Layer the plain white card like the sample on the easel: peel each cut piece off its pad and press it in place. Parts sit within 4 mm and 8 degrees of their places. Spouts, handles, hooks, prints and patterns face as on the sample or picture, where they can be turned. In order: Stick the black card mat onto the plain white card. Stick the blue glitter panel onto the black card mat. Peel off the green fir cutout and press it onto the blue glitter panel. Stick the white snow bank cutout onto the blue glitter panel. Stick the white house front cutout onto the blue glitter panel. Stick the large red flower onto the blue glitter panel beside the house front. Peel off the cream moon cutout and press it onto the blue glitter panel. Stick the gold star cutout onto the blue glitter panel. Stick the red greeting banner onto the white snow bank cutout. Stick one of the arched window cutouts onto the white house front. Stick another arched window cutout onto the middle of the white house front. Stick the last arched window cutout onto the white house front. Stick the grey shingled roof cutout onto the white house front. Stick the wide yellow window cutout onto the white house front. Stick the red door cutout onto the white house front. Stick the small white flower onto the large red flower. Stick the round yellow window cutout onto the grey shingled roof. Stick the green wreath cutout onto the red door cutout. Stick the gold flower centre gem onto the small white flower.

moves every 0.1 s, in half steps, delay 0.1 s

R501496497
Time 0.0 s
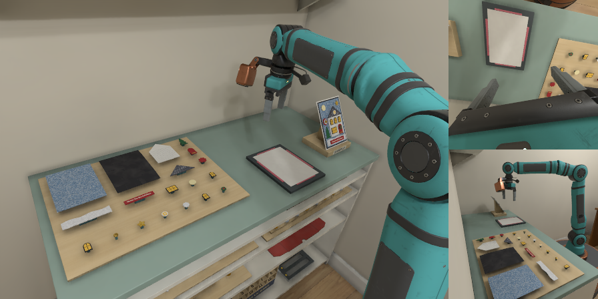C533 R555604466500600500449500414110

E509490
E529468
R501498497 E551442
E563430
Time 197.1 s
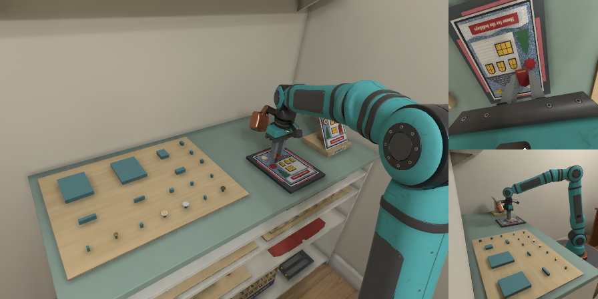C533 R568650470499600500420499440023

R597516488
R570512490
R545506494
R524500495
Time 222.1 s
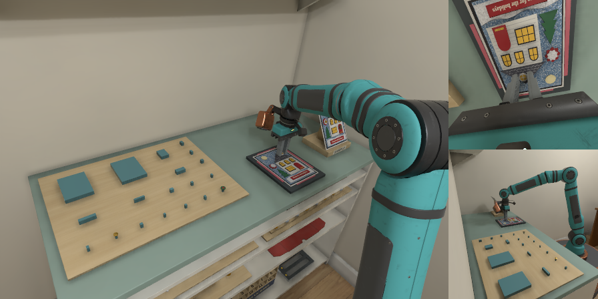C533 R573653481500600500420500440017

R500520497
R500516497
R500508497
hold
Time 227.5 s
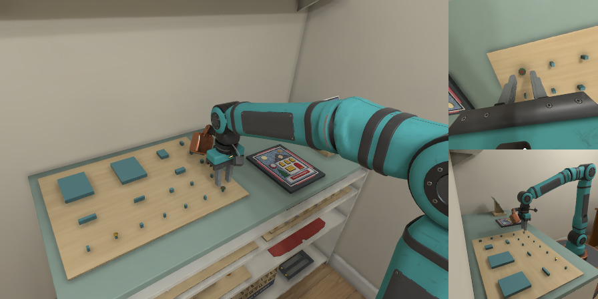C533 R516651428500600500421500439029

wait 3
R504514498
R504528498
R506534499
R504528498500502500500
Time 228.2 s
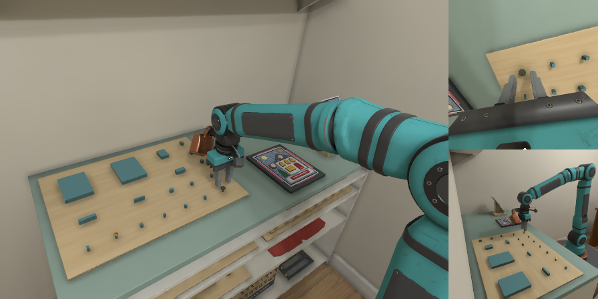C533 R517653428500600500421500439029

R504516498
hold
hold
hold
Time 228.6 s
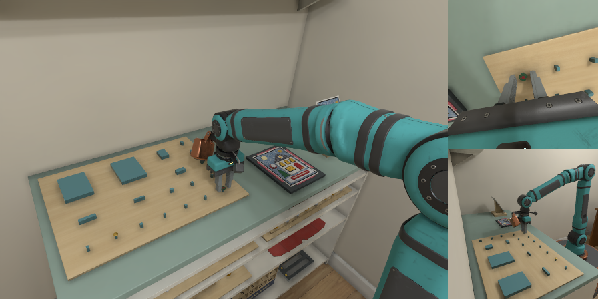C533 R517656428500600500420500440029

R501498498500500500486
hold
hold
R501498498500500500497
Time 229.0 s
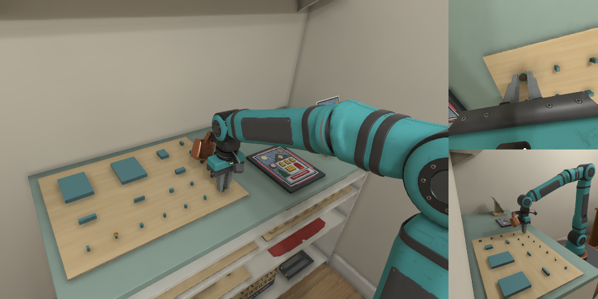C533 R517657428500600500420500440017

R500496497
R500492497
R501484498
R509468504
R523456512
R548456526
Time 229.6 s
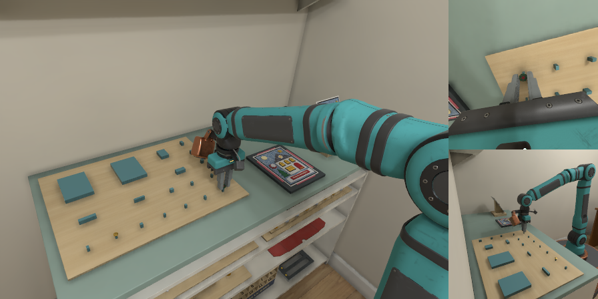C533 R518654429500600500420500440017

R570466540
R595480554
R610490563
R620496567
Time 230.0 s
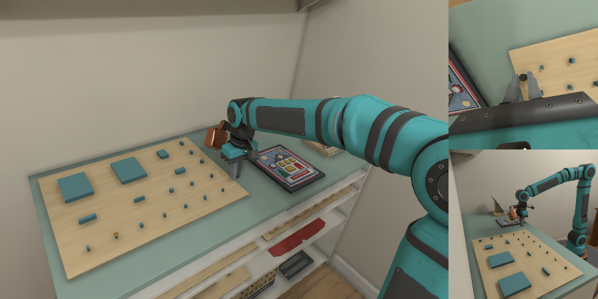C533 R529649436499600499420499440017

R623498569
R624498571
R624498571
R624498571
